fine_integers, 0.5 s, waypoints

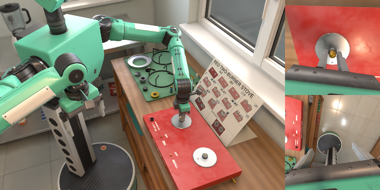R 421 -301 482, -1 0 -100, -30 -95 0, 110. L 562 206 101, 0 1 -100, 63 -78 0, 26. Base. Camera 876 -677 1055, -40 65 -65, 87 49 -6
42146,-30111,48201,-31016,4773,95,11000,56172,20597,10070,-29577,-10482,-84,2587,0,0,0

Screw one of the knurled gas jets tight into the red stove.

42151,-30099,48216,-31021,4776,93,11000,56171,20606,10079,-21496,-22949,-104,2587,0,-1,0
